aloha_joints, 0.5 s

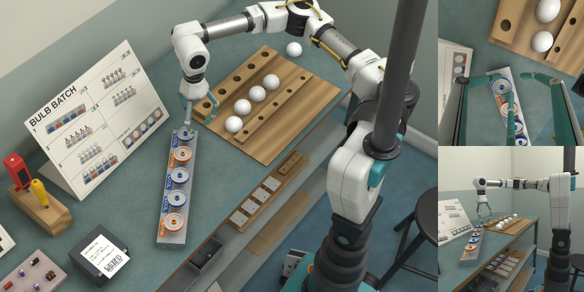R joints 98 25 -89 84 -88 92 73, 565 -18 104, 0 0 -100, -97 24 0, 48, tips 0 -31 199, 26 15 200, -26 15 200. Torso joints 294. Base. Camera -160 900 1488, 35 -50 -79, -82 -57 0
[1.707, 0.444, -1.559, 1.469, -1.531, 1.608, 1.271, 0.28, 0.000, -0.031, 0.199, 0.026, 0.015, 0.200, -0.026, 0.015, 0.200, 0.294, 0.000, 0.000, 0.000]

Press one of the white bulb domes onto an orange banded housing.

[1.704, 0.742, -1.580, 1.761, -1.530, 1.593, 1.147, 0.42, 0.000, -0.043, 0.199, 0.037, 0.021, 0.199, -0.037, 0.021, 0.200, 0.294, 0.000, 0.000, 0.000]
